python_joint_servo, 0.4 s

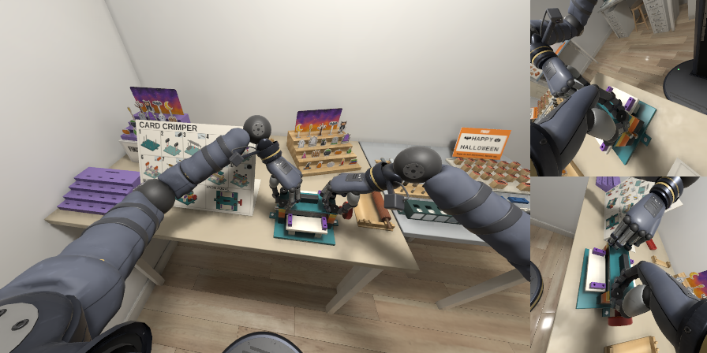R joints 66 44 -59 110 86 -72 -12, 490 -98 110, 0 0 -100, 33 95 0, 16, tips 15 32 124, 24 61 125, 6 64 125, -10 41 57, -22 41 51. L joints 65 27 -53 93 98 -93 -53, 480 52 111, 0 -1 -100, 40 92 0, 15, tips 20 -31 124, 23 -65 126, 5 -58 124, -10 -41 57, -21 -41 51. Torso joints 653. Base. Camera 131 20 522, 72 18 -67, 25 -97 0
right.servo_j([1.159, 0.776, -1.036, 1.913, 1.502, -1.256, -0.211])
right.gripper.move(0.016)
right.move_thumb(0.015, 0.032, 0.124)
right.move_index(0.024, 0.061, 0.125)
right.move_middle(0.006, 0.064, 0.125)
right.move_ring(-0.010, 0.041, 0.057)
right.move_little(-0.022, 0.041, 0.051)
left.servo_j([1.131, 0.475, -0.922, 1.618, 1.717, -1.618, -0.921])
left.gripper.move(0.015)
left.move_thumb(0.020, -0.031, 0.124)
left.move_index(0.023, -0.065, 0.126)
left.move_middle(0.005, -0.058, 0.124)
left.move_ring(-0.010, -0.041, 0.057)
left.move_little(-0.021, -0.041, 0.051)
torso.move(0.653)
base.move(0.000, 0.000, 0.000)

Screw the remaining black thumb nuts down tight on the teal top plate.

right.servo_j([1.163, 0.784, -1.080, 2.110, 1.066, -1.334, 0.573])
right.gripper.move(0.000)
right.move_thumb(0.019, 0.060, 0.112)
right.move_index(0.021, 0.048, 0.120)
right.move_middle(0.005, 0.049, 0.119)
right.move_ring(-0.011, 0.043, 0.056)
right.move_little(-0.021, 0.041, 0.051)
left.servo_j([1.130, 0.473, -0.926, 1.623, 1.722, -1.626, -0.922])
left.gripper.move(0.000)
left.move_thumb(0.015, -0.061, 0.111)
left.move_index(0.021, -0.045, 0.118)
left.move_middle(0.005, -0.049, 0.120)
left.move_ring(-0.010, -0.042, 0.056)
